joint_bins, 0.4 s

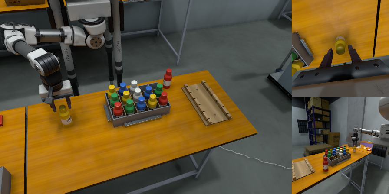R joints 88 102 -75 113 -72 98 29, 613 -212 121, 0 0 -100, -1 -100 0, 48. Torso joints 594. Base. Camera 1255 -124 824, -62 28 -73, 34 94 6

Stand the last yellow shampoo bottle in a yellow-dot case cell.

129 125 124 131 124 125 129 112 128 128 128 128
